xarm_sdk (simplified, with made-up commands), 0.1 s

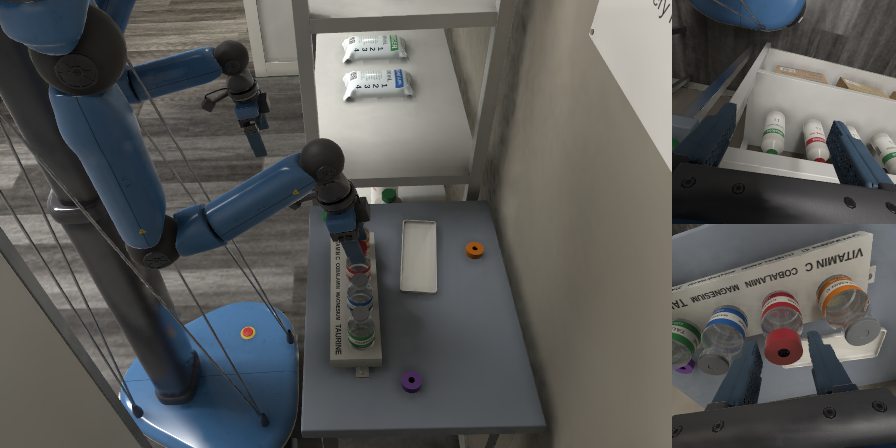R 430 -160 119, 25 -3 -97, 12 99 0, 48. L 222 229 93, 15 0 -99, 0 100 0, 94. Base. Camera 390 -888 962, 0 68 -73, 100 -5 -4
right.set_servo_cartesian([429.8, -160.3, 119.2, 179.9, 14.6, 173.2])
right.set_gripper_position(438)
left.set_servo_cartesian([222.1, 229.2, 92.8, 179.8, 8.6, 179.8])
left.set_gripper_position(850)
base.move(0.0, 0.0, 0.0)

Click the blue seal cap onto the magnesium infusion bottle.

right.set_servo_cartesian([431.1, -159.5, 129.9, 179.9, 14.6, 173.2])
left.set_servo_cartesian([222.1, 229.2, 92.7, 179.8, 8.7, 179.8])
